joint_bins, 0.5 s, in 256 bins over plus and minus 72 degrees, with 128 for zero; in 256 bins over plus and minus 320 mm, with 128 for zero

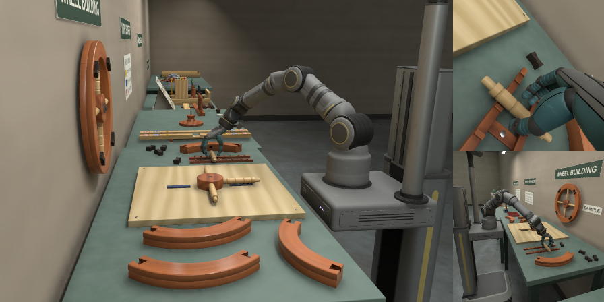R joints 63 51 7 68 37 46 -82, 434 -423 30, 0 0 -100, 100 0 0, 34, tips 13 16 105, 18 63 106, 3 62 106. Torso joints 524. Base. Camera 600 1163 463, -13 -96 -26, -99 13 1

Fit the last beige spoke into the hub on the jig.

128 128 128 128 128 128 128 45 128 131 128 128 124 128 128 124 128 128 128 128 128
